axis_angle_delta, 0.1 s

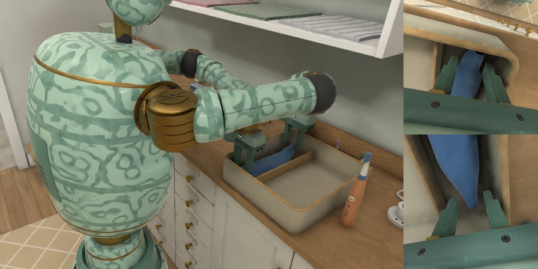R 595 -156 62, 0 0 -100, -2 100 0, 38. L 365 -161 61, 0 -1 -100, -1 100 -1, 38. Base. Camera -200 -707 600, 52 70 -49, 81 -58 3

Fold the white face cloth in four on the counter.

right position: -0.1 -0.1 1.7; rotation: -0.24 0.83 -0.51 0.1
left position: 0.0 0.0 1.7; rotation: 0.68 0.73 0.11 0.1
base: 0.0 0.0 0.0
